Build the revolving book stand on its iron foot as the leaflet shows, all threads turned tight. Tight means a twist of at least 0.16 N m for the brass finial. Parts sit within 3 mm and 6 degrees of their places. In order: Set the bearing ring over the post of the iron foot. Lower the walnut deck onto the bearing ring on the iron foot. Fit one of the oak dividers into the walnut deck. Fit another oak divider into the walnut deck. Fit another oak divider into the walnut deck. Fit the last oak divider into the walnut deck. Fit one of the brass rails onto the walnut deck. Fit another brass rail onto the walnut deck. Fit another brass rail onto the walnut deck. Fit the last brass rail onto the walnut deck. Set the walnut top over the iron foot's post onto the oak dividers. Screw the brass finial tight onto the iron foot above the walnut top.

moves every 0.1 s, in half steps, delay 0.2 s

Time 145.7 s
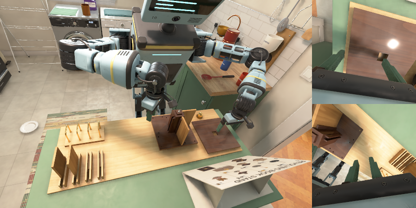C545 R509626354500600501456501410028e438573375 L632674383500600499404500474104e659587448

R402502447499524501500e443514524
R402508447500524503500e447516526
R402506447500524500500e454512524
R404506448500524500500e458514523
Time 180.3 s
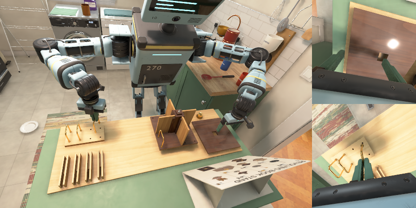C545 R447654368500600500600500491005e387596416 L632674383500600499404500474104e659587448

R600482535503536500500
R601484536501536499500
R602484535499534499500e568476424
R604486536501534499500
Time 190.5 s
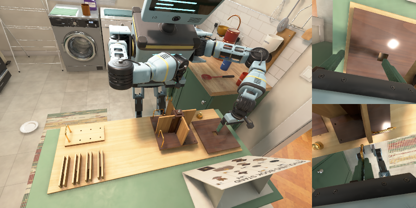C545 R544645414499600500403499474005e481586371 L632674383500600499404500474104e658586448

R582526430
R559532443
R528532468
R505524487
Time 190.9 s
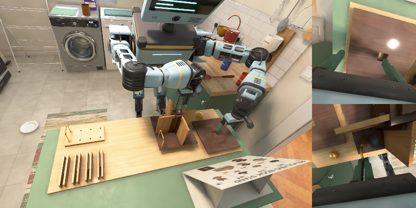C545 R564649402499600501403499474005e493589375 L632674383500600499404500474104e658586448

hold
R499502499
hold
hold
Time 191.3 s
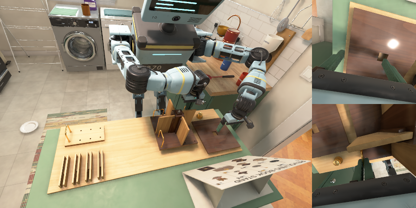C545 R568654398499600501403500474005e495592375 L632674383500600499404500474104e658586448

R499504499
R497508497
R500512497
R500514500
R500510500
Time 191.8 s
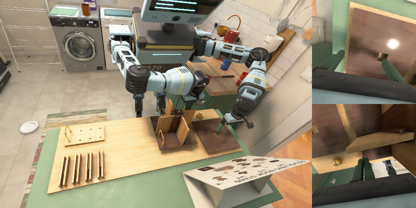C545 R567654398499600500403499474005e495593375 L632674383500600499404500474104e658586448

hold
hold
hold
R500506500
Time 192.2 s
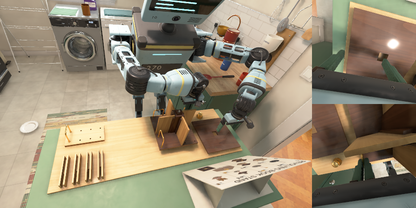C545 R567657398499600501403499474005e495594375 L632674383500600499404500474104e658586448

R500510500500500500517
R500508500
hold
R500500500
R500496500
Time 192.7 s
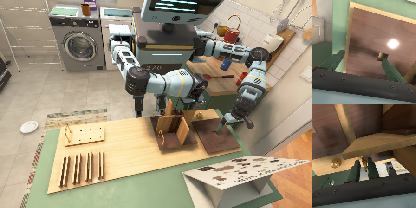C545 R567658397499600501403499474022e495595375 L632674383500600499404500474104e658586448

R500472500
R496446498
R476426492e473452492
R452418488
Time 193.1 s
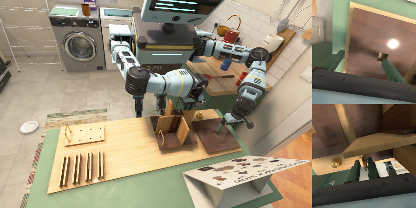C545 R567656397499600501403500474022e495594375 L632674383500600499404500474104e658586448

R427428481
R411446477500500500506
R400462474
R396474472
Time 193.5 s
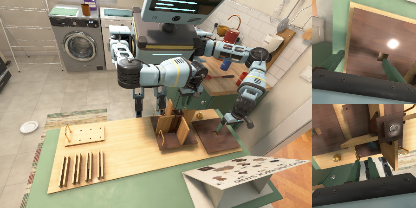C545 R558639395500600500403500474022e485584372 L632674383500600499404500474104e658586448

R395484473e391492496
R393490472e387496503
R392496471e387500511
R390500472
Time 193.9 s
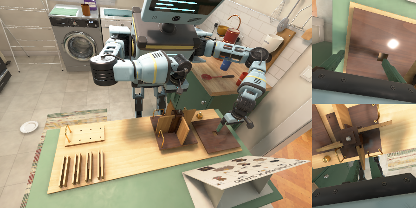C545 R536633389500600500403500474028e462582370 L632674383500600499404500474104e658586448

R390500472
R393506472
R395508471
R393510472
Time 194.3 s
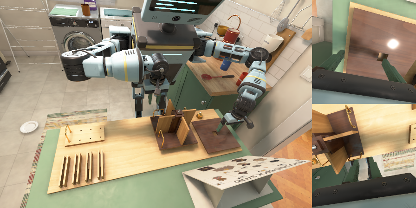C545 R512632383500600500403500474028e436583374 L632674383500600499404500474104e659587448

R393512472
R393514472e408516569
R393514472e418512573
R395516471499500501500e427514575
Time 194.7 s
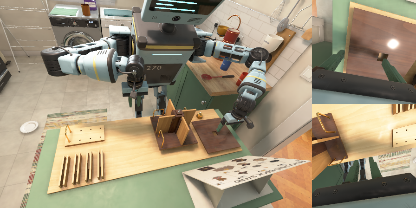C545 R489634377500600501403501474028e413588386 L632674383500600499404500474104e659587448

R396518472
R395520473
R395522473
R395522471
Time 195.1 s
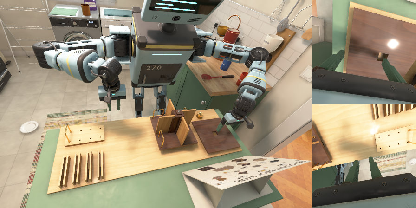C545 R466638371501600500403501474028e396592402 L632674383500600499404500474104e658586448

R396524472
R396528472
R396532472
R397534473
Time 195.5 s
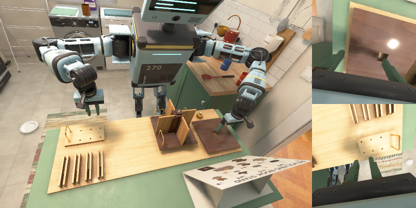C545 R443643366501600501403501474028e387594417 L632674383500600499404500474104e658586448

R400540474
R406546477
R435548484
R469546494
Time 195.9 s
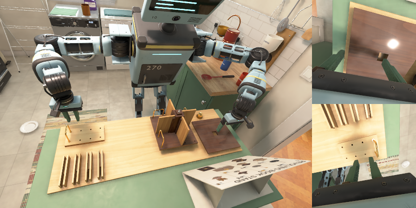C545 R420651360501600501403501474028e383595427 L632674383500600499404500474104e658586448

R492530497
hold
hold
hold
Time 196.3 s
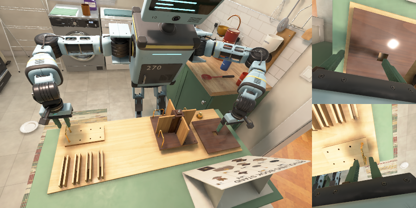C545 R411660358501600501403501474028e383596428 L632674383500600499404500474104e658586448

R500518500500500500492
R500534500
R500532500
R500522500
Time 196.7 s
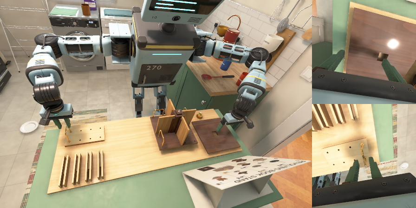C545 R411661358501600500403501474028e383596428 L632674383500600499404500474104e658586448

R500512500
hold
hold
R500500500500500500480
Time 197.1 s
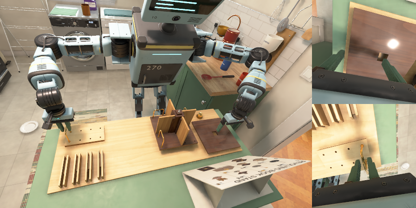C545 R411666358501600500403501474020e383596427 L632674383500600499404500474104e658586448

hold
hold
hold
R500496500
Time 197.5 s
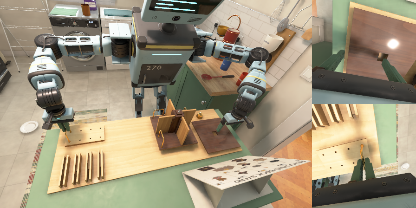C545 R411667358501600500403501474006e383596427 L632674383500600499404500474104e658586448

R500476500500502500500
R504452499500506500500
R520436498500518500500
R541428500500532500500
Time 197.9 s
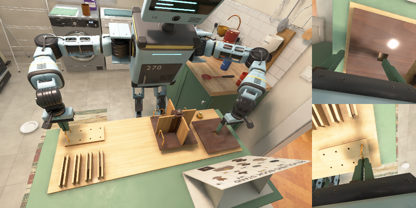C545 R411665358501600500403501475005e383596427 L632674383500600499404500474104e658586448

R564430500500536500500
R582434499500534500500
R593442499500530500500
R598448498500528500500e523490443
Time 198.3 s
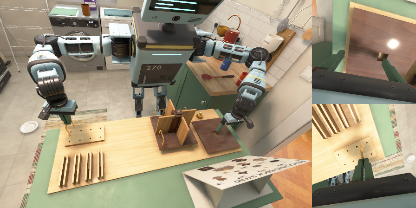C545 R419650358501600500400501494005e383595425 L632674383500600499404500474104e658586448

R602456500501526499500e530486436
R603458501501526499500e536482433
R603462501500524500500
R605462500499522499500
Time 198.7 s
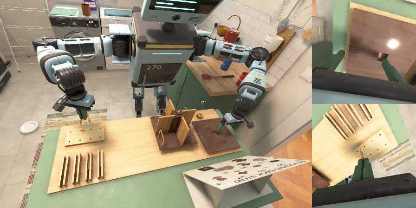C545 R440638357500600500401500516005e389593413 L632673383500600499404500474104e658586448

R606466501500522497500
R605470500501522499500
R606470498500522500500e571474432
R608472500500520500500e578468437
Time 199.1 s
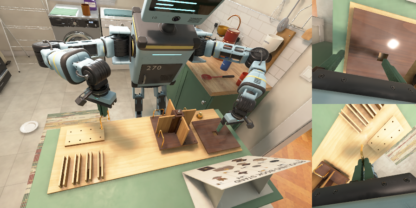C545 R463630357500600500406500533005e400590398 L632674383500600499404500474104e659587448

R608472500499520499500
R608474500499520499500
R608476500500520500500
R608478500500520500500
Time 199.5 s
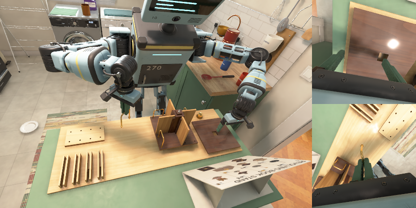C545 R487624357500600500412500547005e416584384 L632674383500600500404500474104e659587448

R608478500499520499500e597472468
R608480500499522499500e594472477
R609480501500522497500e601478481
R610484500500522500500e606484487
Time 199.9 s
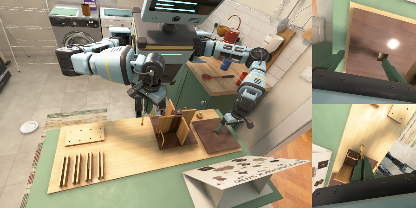C545 R510619357499600500420499560005e438579374 L632674383500600499404500474104e659586448

R609484498499522499500e606480495
R608488500499524499500e607482503
R608488500499526499500e607484511
R608490500500528500500
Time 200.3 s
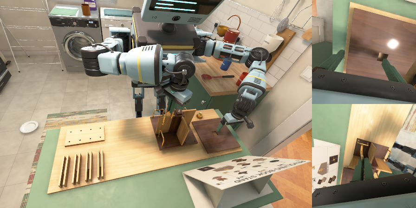C545 R534615357499600500432499573005e461574372 L632674383500600499404500474104e658586448

R606494498499532499500
R598506498499536499500
R575510498499538499500
R551522498500536500500
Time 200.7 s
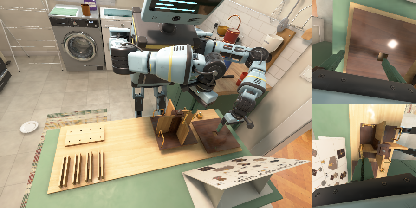C545 R558613357499600500450499586005e486572376 L632674383500600499404500474104e659587448

R526552498500524500500
R507584499499512499500e499538487
R500604500e486544483
R500608500
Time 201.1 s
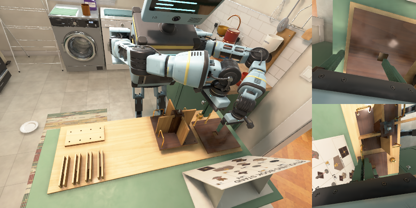C545 R570618357499600501472499596005e499575380 L632674383500600499404500474104e659587448

R499610501
R500602500
R500576500
R500544500
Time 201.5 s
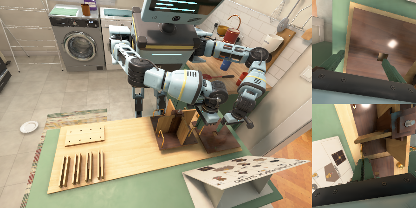C545 R571639357500600500474500597005e497587377 L632674383500600499404500474104e658586448

R500518500
hold
hold
hold
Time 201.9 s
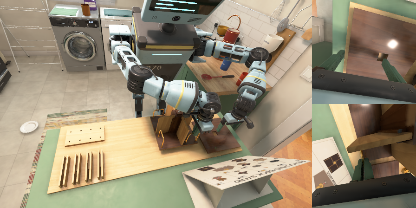C545 R570654356500600500474500597005e497593376 L632674383500600499404500474104e659586448

R499502501
R499506501
R499512501
R500514500
hold
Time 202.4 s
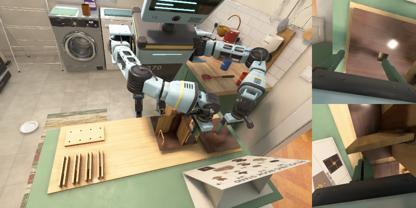C545 R570655357500600500474500597005e497594376 L632674383500600499404500474104e659586448

R500502500
hold
hold
R500506500e501496501 L500518500e501518499
R500510500500500500517 L500536500e503530500
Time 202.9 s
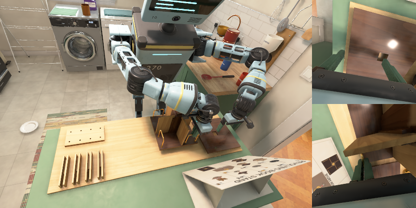C545 R570656357500600500474500597005e497595376 L632674383500600499404500474104e658586448

R500508500 L501536501e501526499
R500498500 L500524500500500500479
R500474500 L500510500
R499450499
